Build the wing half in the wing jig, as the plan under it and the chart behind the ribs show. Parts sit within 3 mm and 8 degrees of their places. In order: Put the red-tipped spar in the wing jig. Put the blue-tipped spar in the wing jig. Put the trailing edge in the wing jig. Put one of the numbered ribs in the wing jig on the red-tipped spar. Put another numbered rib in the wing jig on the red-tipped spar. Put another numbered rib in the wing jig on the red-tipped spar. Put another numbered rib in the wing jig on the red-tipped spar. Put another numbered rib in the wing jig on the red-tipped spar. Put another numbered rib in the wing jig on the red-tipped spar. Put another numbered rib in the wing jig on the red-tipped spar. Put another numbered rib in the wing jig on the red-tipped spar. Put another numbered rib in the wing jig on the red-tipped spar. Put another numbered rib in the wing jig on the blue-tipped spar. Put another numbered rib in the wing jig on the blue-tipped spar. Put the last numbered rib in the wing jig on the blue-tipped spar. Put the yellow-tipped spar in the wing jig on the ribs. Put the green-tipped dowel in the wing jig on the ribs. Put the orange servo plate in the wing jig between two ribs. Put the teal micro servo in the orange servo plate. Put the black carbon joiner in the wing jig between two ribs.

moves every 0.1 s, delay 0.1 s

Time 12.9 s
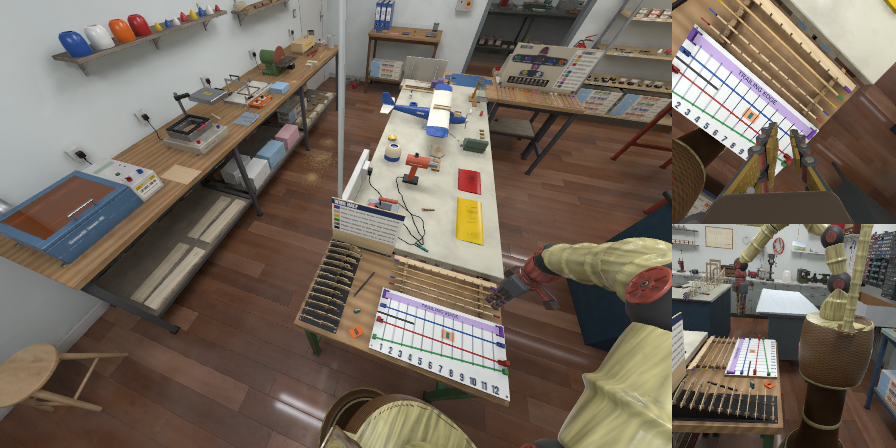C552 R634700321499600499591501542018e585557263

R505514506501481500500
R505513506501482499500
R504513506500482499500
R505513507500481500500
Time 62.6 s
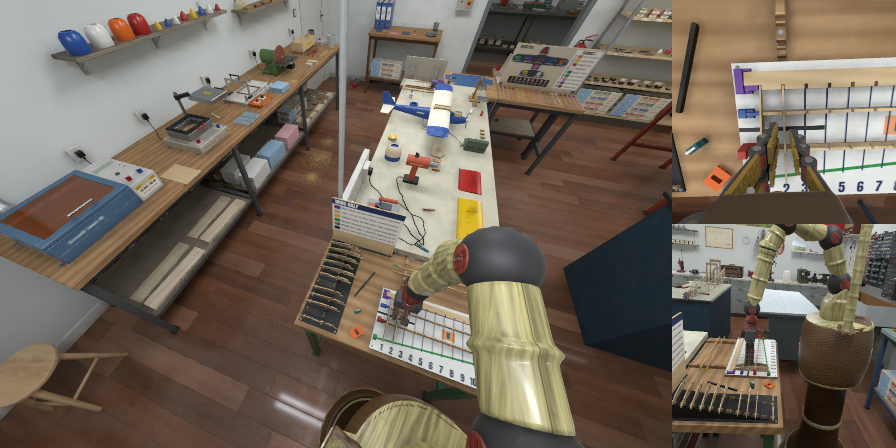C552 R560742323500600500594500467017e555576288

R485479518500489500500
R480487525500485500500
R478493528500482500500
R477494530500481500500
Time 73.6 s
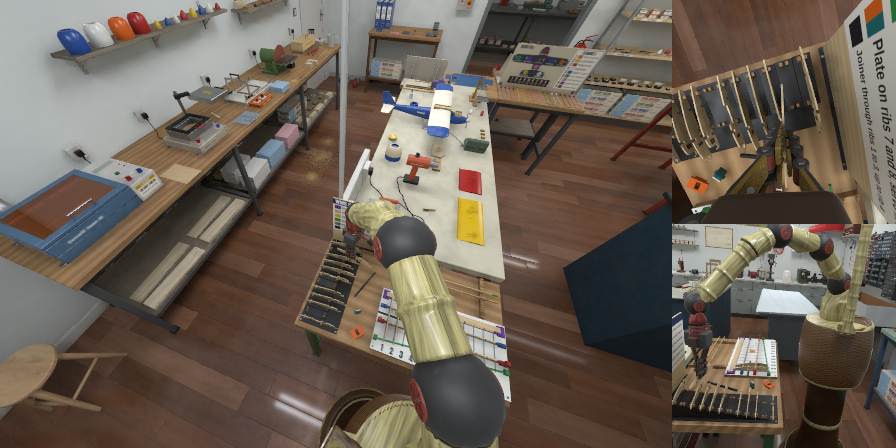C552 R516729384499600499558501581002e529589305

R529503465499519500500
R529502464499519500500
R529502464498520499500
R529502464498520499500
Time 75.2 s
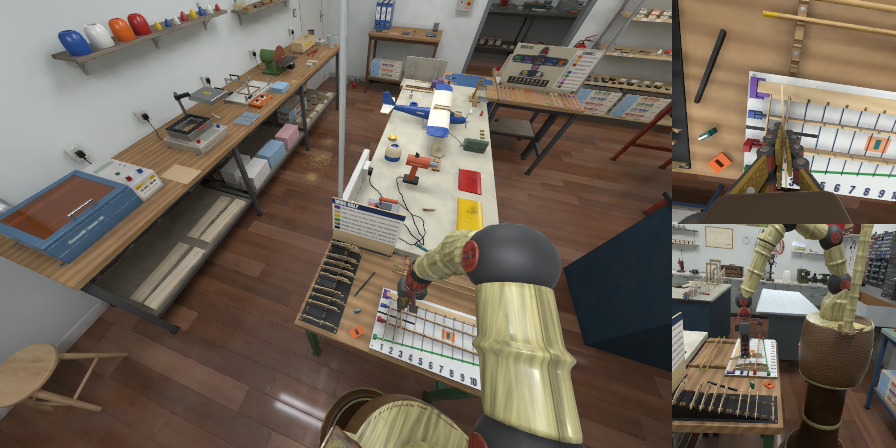C552 R564736327497600494598502480002e557572287

R513514483499509499500
R506514491
R502511497500501499500
R500505499
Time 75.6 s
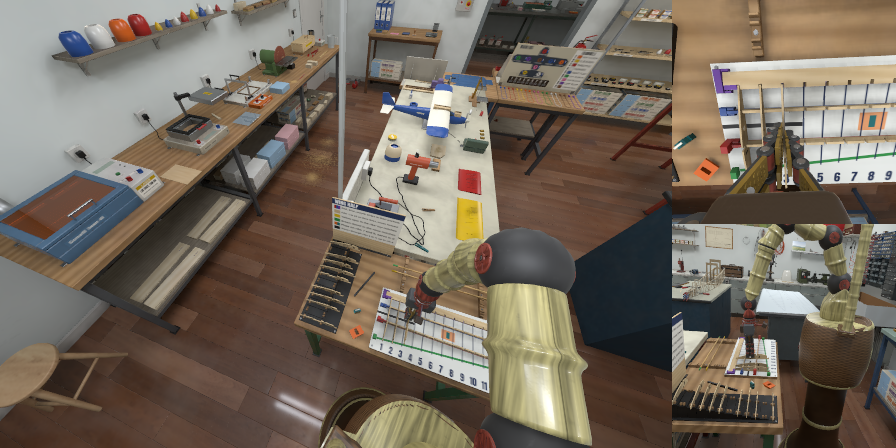C552 R569741320497600493594501465002e562575287

hold
hold
hold
R500500499
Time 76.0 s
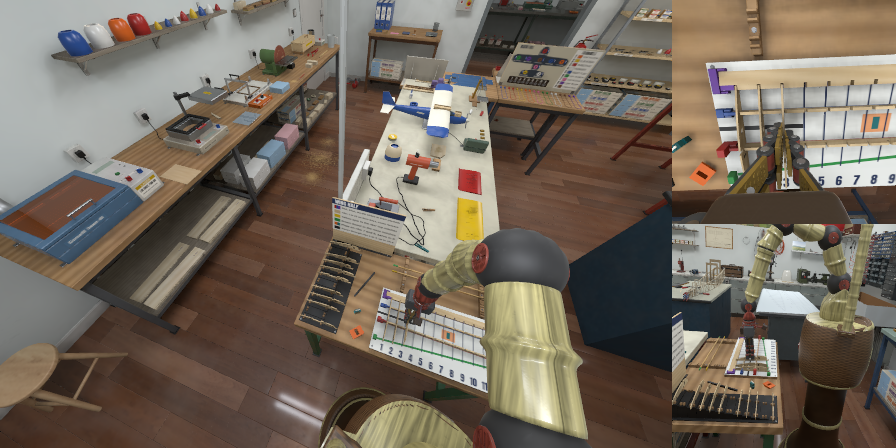C552 R570743320498600494594500466002e562576288

R500502499
R500504499
R500504499
R500504499
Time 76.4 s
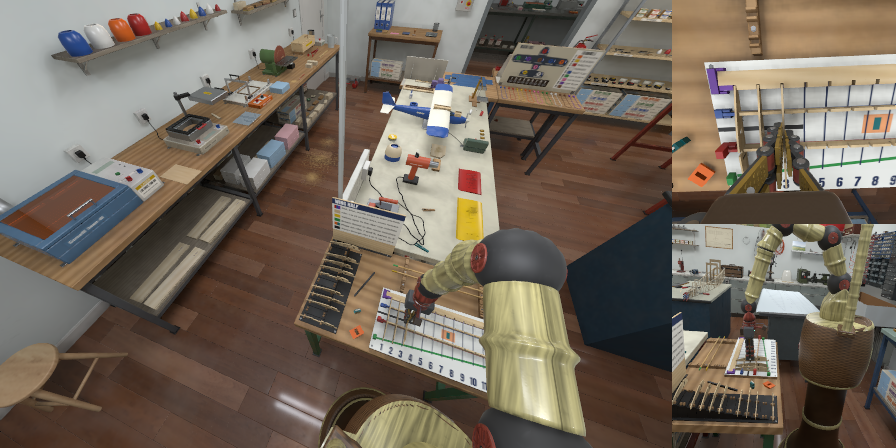C552 R569744320497600494594500466002e562577288

R501503499
R501503499501500500500
R500504498502500499500
R499504497504500499500
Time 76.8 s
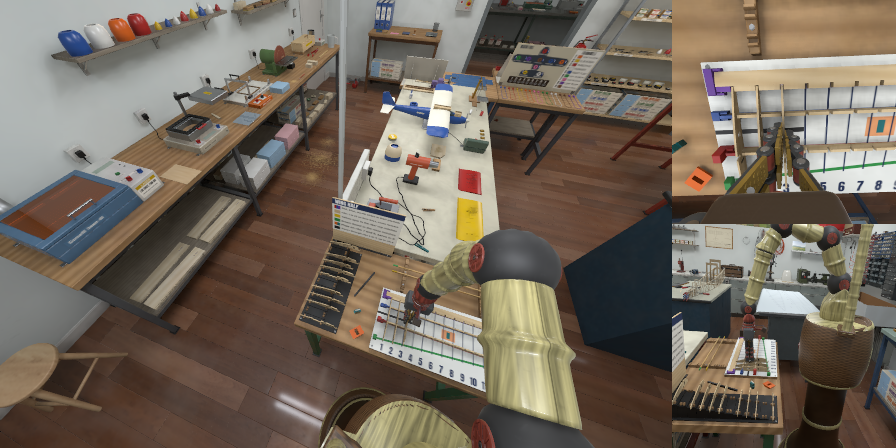C552 R570747320498600494594500466002e563579290

R499504497505500498500
R500502498503500499500
hold
hold
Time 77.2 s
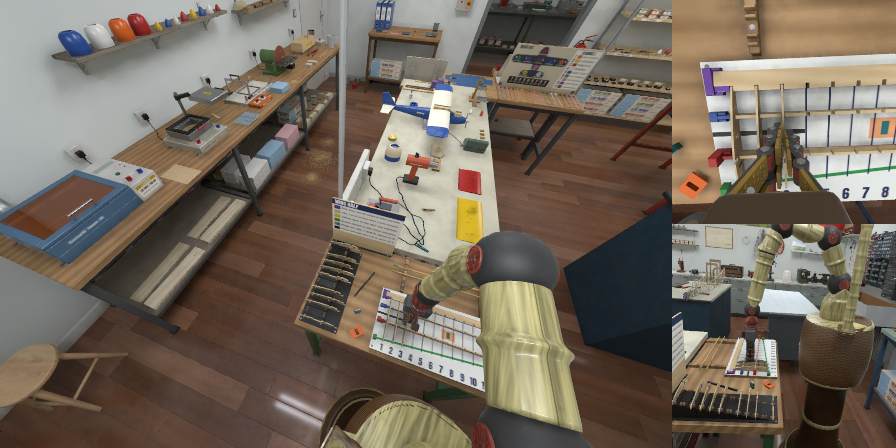C552 R569748320500600499594500466002e562579289

R500500499500500500511
hold
hold
hold
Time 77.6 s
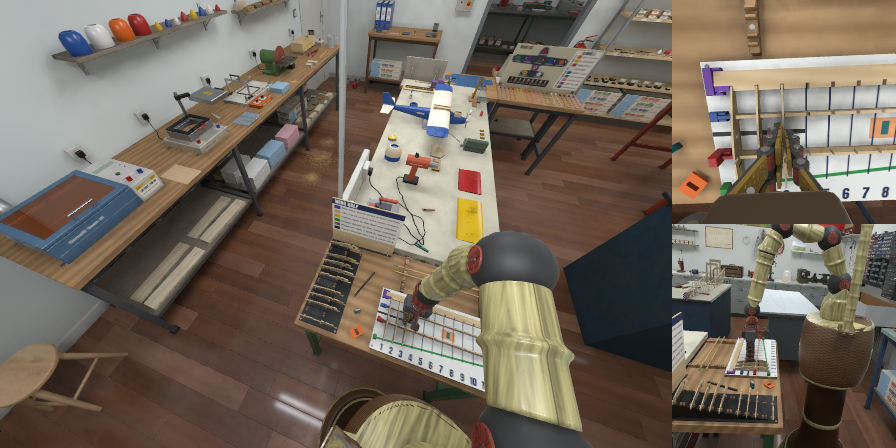C552 R569748320500600499594500466002e562579289

hold
hold
hold
hold
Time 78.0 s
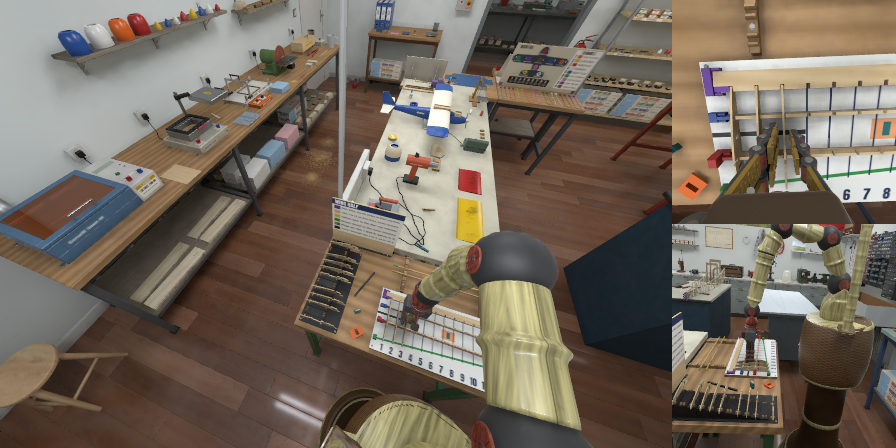C552 R569749320500600499594500466017e562579289

R501494498
R500488499
R499478500500499500500
R496471502500497500500
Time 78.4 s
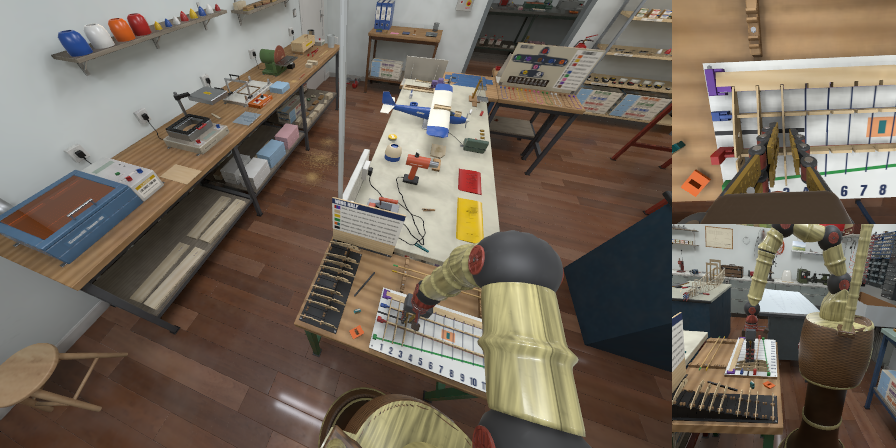C552 R569746320500600499594500466017e562578288

R489472508500493500500
R481480512500489500500
R474489517500485500500
R471493521500482500500
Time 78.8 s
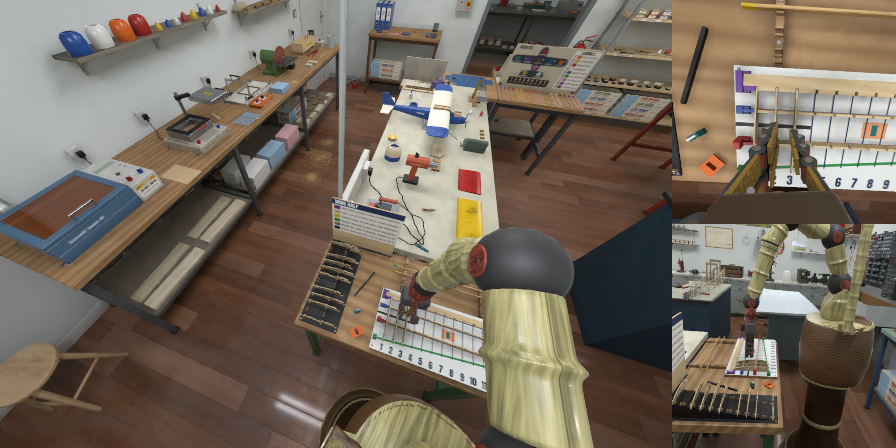C552 R562736326500600499598500480017e555570285

R470496522500481501500
R470496522500481501500
R470496521501481501500
R469495521501481500500
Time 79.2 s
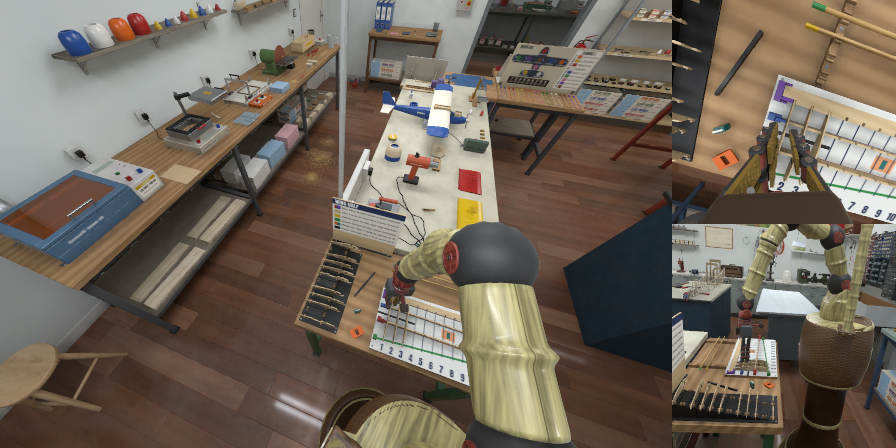C552 R551735334500600499600500505017e549571287

R469495520500482500500
R470495521500482501500
R470495522501482501500
R470496520501481501500
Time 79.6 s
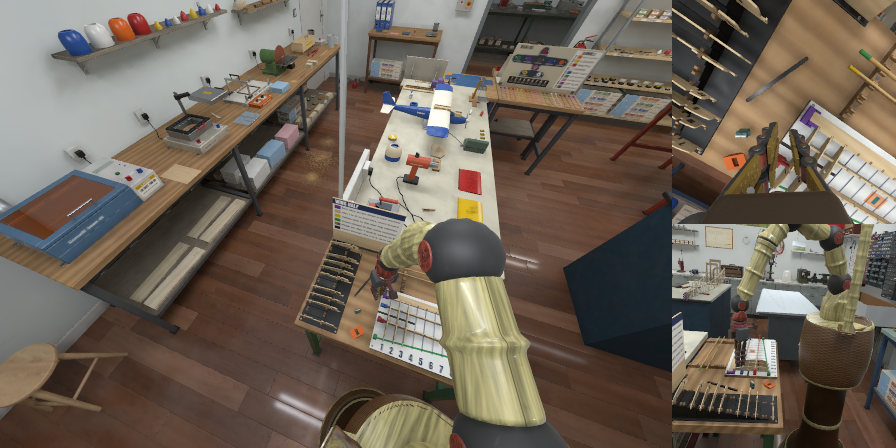C552 R537734344500600499594500534017e540574291

R470495521501481501500
R470495521500481500500
R470496521500482500500
R469496521501482501500
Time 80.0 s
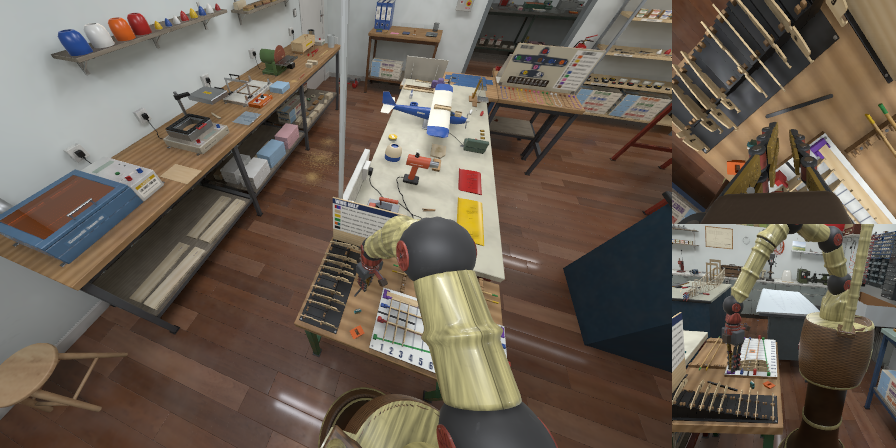C552 R526733353501600499583500556017e534576293

R470495521501481501500
R470495521500481500500
R470495521500482500500
R470496521501482501500
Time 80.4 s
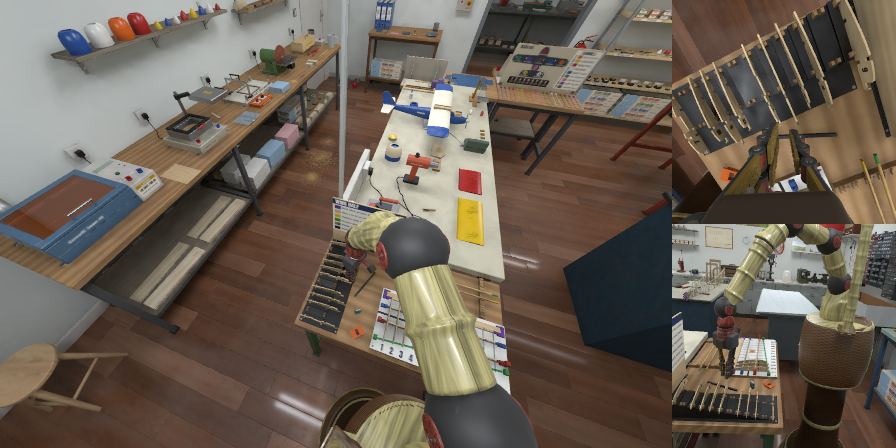C552 R513731362501600499565501576017e527580297

R470495521501481501500
R471496520501482501500
R475500517501485500500
R481506512500488500500
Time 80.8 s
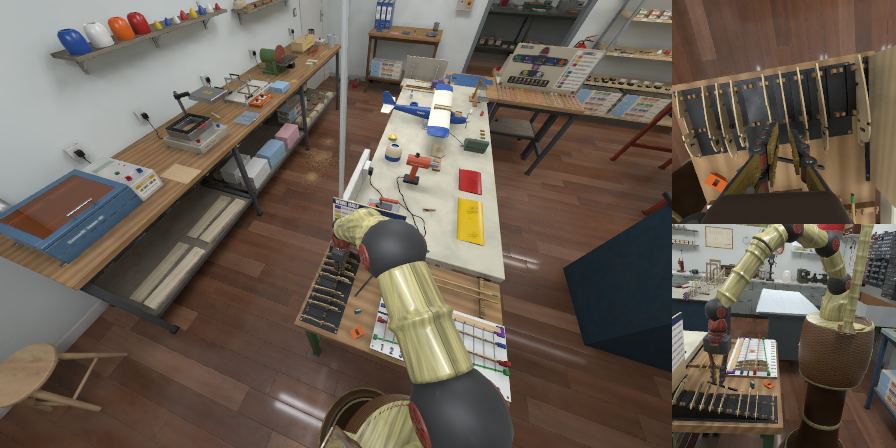C552 R501731371500600499543501590017e521585300

R489508507500493500500
R496507502
R500503499
R501499498501500501500
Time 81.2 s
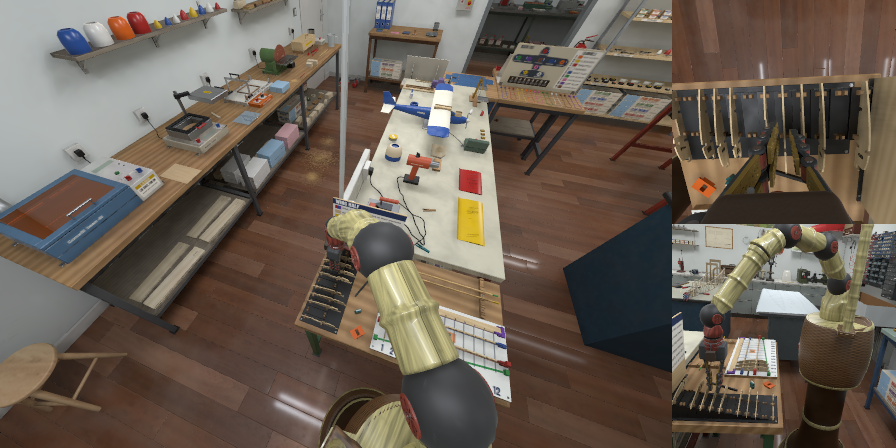C552 R497735374501600499535501594017e518590302

hold
hold
R500503499
R500507499
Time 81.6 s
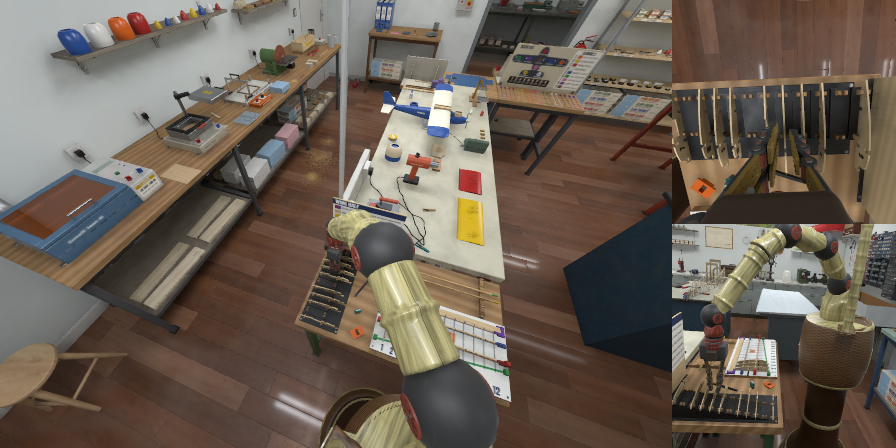C552 R497734374500600499535501594017e518590303

R500512498
R500513498
R501511498
R501506499
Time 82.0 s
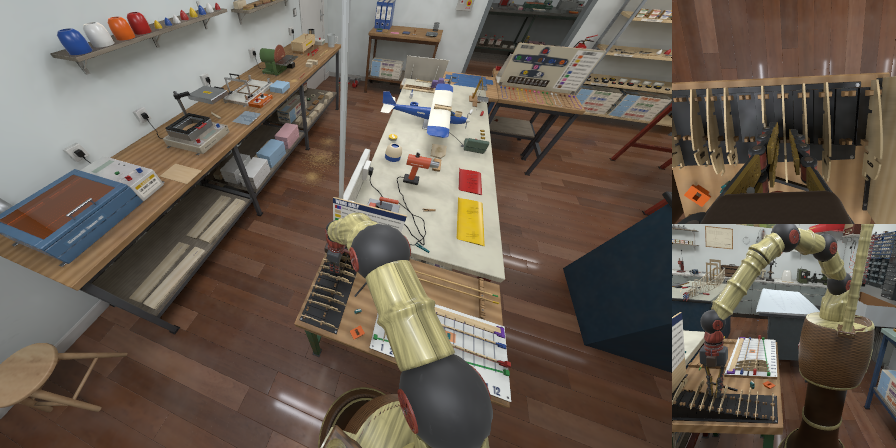C552 R497740374500600499535501594017e518594304

hold
hold
R500498498500500500483
hold
hold
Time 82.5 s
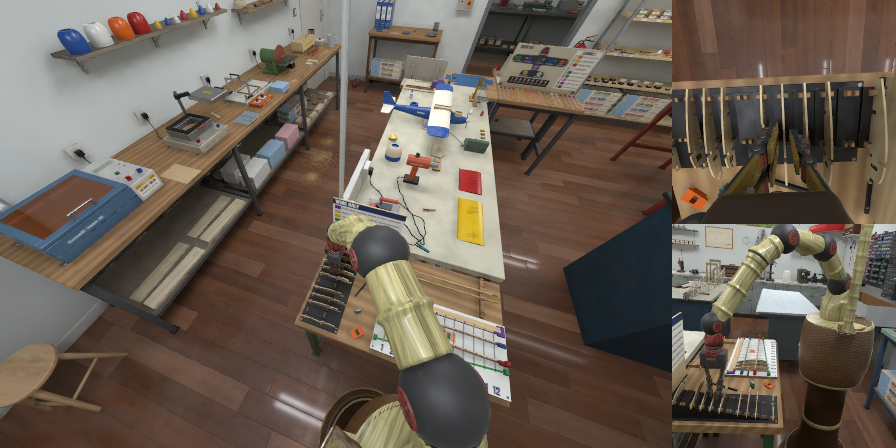C552 R497742374500600499535501594017e518595305

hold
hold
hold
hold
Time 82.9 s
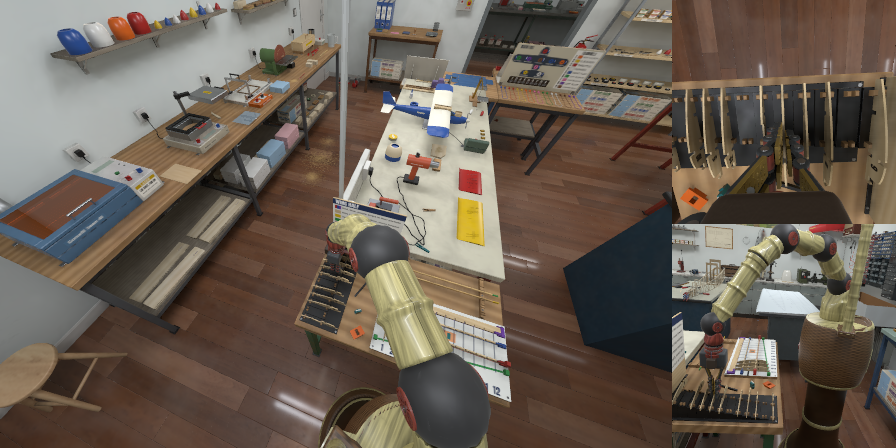C552 R497742374500600499535501594003e518595305

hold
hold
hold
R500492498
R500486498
